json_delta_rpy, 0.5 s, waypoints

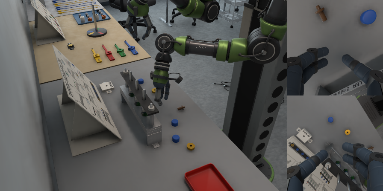R 418 -202 1081, 0 0 -100, -81 58 0, 26, tips 0 -22 146, 12 21 147, -12 20 146. L 415 3 870, -6 -5 -100, 71 70 -8, 24, tips 0 21 146, 12 -20 146, -12 -20 147. Base. Camera 812 802 1549, -30 -75 -59, -92 40 -5

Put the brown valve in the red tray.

{"right": {"position": {"x": -0.1, "y": -0.1, "z": 0.0}, "thumb": {"thumb_x": 0.0, "thumb_y": -0.1, "thumb_z": 0.0}, "index": {"index_x": 0.0, "index_y": 0.1, "index_z": 0.0}, "middle": {"middle_x": 0.0, "middle_y": 0.2, "middle_z": 0.0}}, "left": {"position": {"x": -76.5, "y": 23.5, "z": -21.2}, "rotation": {"roll": 3.1, "pitch": -3.2, "yaw": 27.6}, "grip": 0.29, "thumb": {"thumb_x": 0.0, "thumb_y": 6.0, "thumb_z": 0.0}, "index": {"index_x": 0.0, "index_y": -6.9, "index_z": 0.0}, "middle": {"middle_x": 0.0, "middle_y": -6.0, "middle_z": 0.0}}, "base": {"forward": 0.2, "left": 0.0, "turn_left": 0.0}}
